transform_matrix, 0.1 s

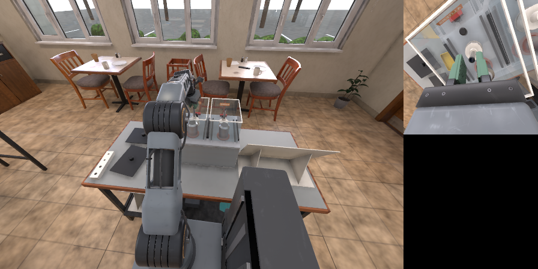R 81 -618 1093, -13 -38 -91, -94 34 0, 23. Base. Head -83 43. Camera -50 84 1529, 9 -73 -68, -99 -12 0
matrix: -0.309 -0.942 -0.134 0.081 -0.860 0.337 -0.384 -0.618 0.406 -0.003 -0.914 1.093; gripper: 0.023
base: 0.000 0.000 0.000
head: -1.451 0.750

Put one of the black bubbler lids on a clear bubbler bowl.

matrix: -0.352 -0.926 -0.137 0.108 -0.857 0.378 -0.352 -0.603 0.377 -0.007 -0.926 1.124; gripper: 0.046
